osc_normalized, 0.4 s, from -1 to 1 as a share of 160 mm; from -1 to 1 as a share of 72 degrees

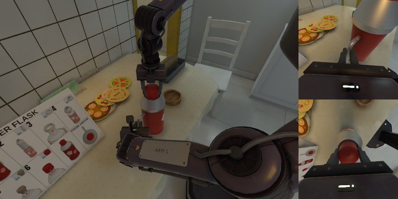R 522 -71 260, -1 0 -100, -99 -15 1, 58. L 572 17 127, 13 -87 -48, -99 -15 0, 11. Base. Camera 415 413 689, 17 -70 -70, -98 -20 -4

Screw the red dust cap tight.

[0.000, -0.002, -0.001, -0.001, 0.001, -0.213, 0.11, 0.000, 0.000, 0.000, 0.000, 0.000, 0.000, 1.00, 0.000, 0.000, 0.000]
